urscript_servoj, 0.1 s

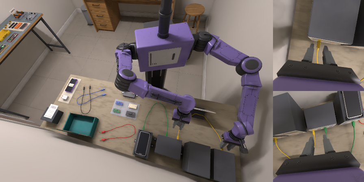R joints 112 4 64 88 63 86 81, 538 25 1040, 39 -16 -91, -38 -93 0, 32. L joints 90 45 65 68 87 49 -12, 677 320 920, 40 -15 -91, -35 -94 0, 32. Torso joints 831. Base. Camera 671 -158 1851, -45 -5 -89, 9 99 -10
servoj([1.9558, 0.0654, 1.1107, 1.5393, 1.1071, 1.5024, 1.4073]) # right
rq_move(169) # right
servoj([1.5730, 0.7887, 1.1352, 1.1868, 1.5130, 0.8553, -0.2127]) # left
rq_move(169) # left
set_torso([0.831])
set_base([0.000, 0.000, 0.0000])

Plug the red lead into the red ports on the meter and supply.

servoj([2.0136, 0.1785, 1.0808, 1.6904, 1.1106, 1.5117, 1.4770]) # right
servoj([1.6861, 0.8405, 1.1082, 1.3407, 1.4475, 0.9223, -0.1369]) # left
